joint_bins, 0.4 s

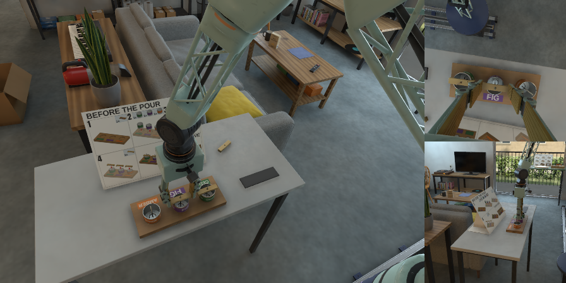R joints -36 47 112 1 21 34, 607 423 92, 0 0 -100, -3 100 0, 76. Torso joints 260. Base. Camera 172 569 872, 59 -33 -73, -41 -91 8

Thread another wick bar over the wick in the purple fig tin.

128 131 128 128 126 128 97 128 128 128 128
